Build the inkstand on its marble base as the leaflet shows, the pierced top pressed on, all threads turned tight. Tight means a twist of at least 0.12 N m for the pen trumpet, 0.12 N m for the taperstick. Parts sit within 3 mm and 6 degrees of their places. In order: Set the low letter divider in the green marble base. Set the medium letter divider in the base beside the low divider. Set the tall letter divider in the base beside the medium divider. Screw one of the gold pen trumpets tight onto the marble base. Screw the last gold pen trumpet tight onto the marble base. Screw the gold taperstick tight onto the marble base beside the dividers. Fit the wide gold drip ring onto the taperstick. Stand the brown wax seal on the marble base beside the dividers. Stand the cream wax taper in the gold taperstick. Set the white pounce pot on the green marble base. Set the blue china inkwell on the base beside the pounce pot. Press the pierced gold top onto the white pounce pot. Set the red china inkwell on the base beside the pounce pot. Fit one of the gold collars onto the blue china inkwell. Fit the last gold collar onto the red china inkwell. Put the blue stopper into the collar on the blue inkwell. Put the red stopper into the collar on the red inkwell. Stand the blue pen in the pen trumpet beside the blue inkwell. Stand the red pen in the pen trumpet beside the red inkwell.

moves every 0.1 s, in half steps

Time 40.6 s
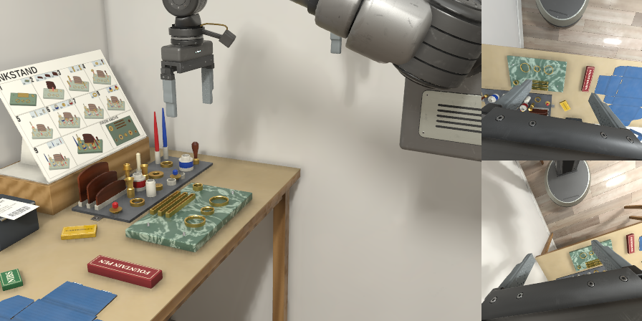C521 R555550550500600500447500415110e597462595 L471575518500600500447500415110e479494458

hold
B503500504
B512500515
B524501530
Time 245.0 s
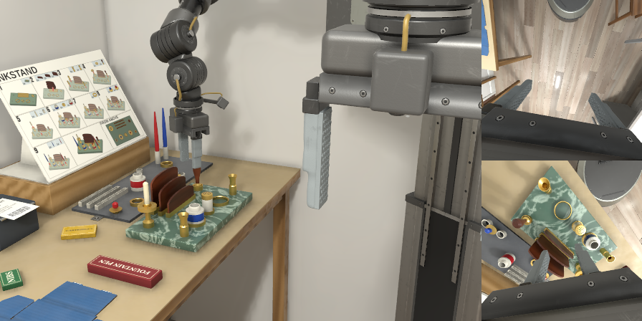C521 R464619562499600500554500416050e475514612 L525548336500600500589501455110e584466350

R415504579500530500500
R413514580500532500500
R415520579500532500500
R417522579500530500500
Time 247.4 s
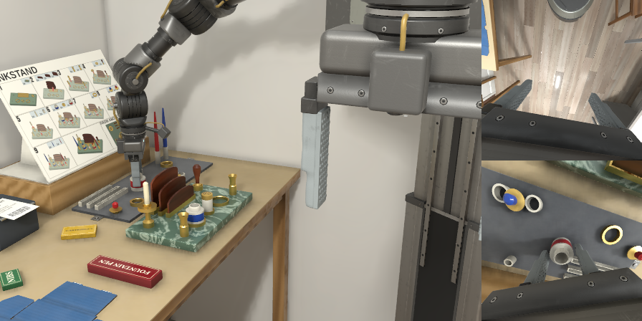C521 R425646598500600500510500400050e469531599 L525548337500600500589500455110e584466350

R502500500
R500500500500500500486
R500500500
hold
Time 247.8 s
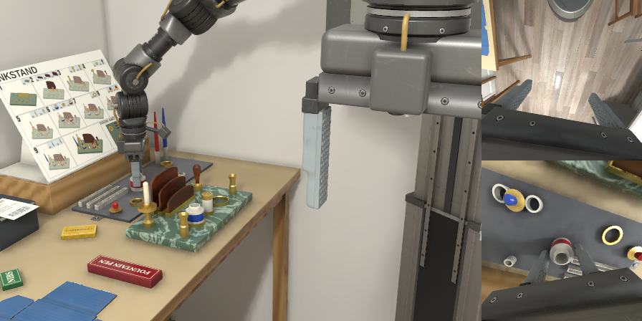C521 R425646598500600500510500400048e469531599 L525548337500600500589501455110e584466350

hold
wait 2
R500494500500500500491
R502482500
R504460499500498500500
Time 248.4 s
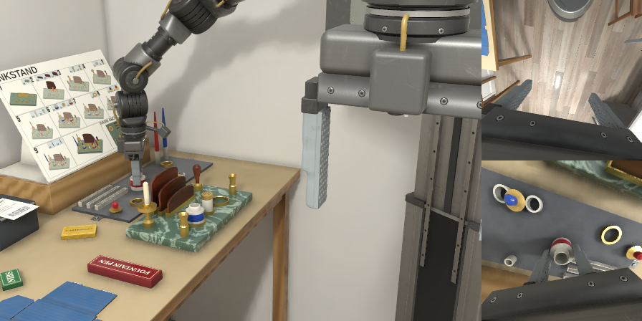C521 R425645598500600500510500400041e469530600 L525548337500600500589500455110e584466350

R511436496500496500500
R525418486500494500500
R543410475500490500500
R563416464498486500500
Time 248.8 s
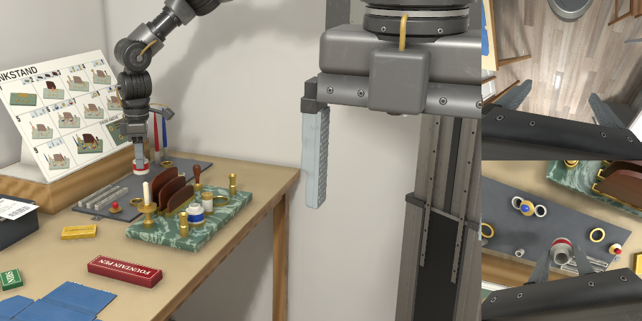C521 R430631595499600501514501401041e474519609 L525548337500600500589500455110e584466350

R577432456498484498500
R588450450498486498500
R593464445500486498500
R599476444500486500500
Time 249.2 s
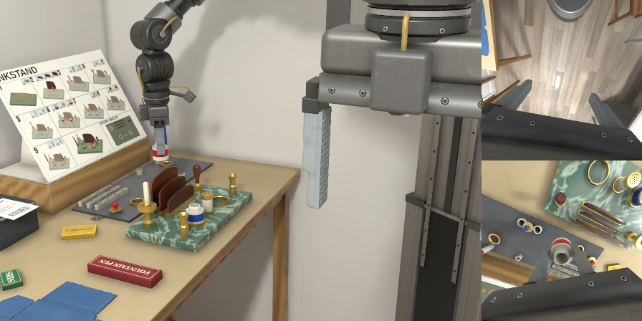C521 R446619586499600500524501403041e480509616 L525548337500600500589500455110e584466350

R599486442500484500500
R601496443498484498500
R599506442498486498500
R595522445498486498500
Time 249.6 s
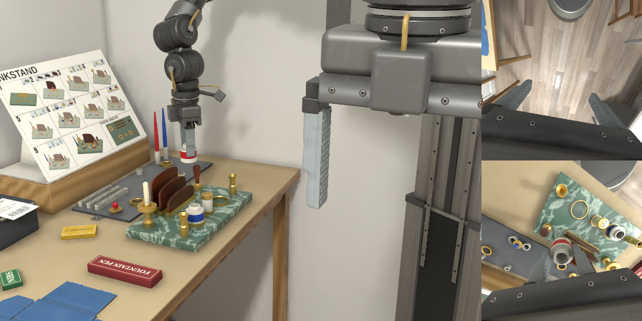C521 R463618576500600500533500405041e482507618 L525548337500600500589500455110e584466350

R588540448500486500500
R575562456500486500500
R554578469500488500500e475560469
R534578481e481558470
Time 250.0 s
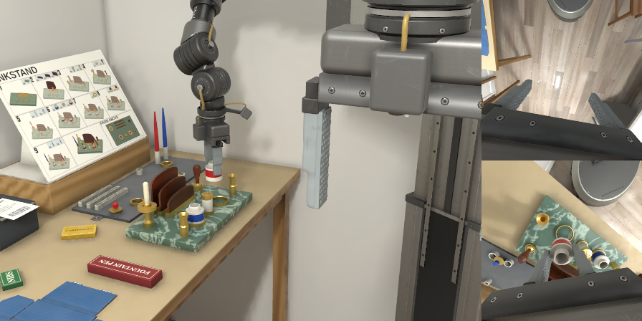C521 R480629567500600500542500409041e478517613 L525548336500600500589501455110e584466350

R514562492e488544478
R506538499
hold
hold
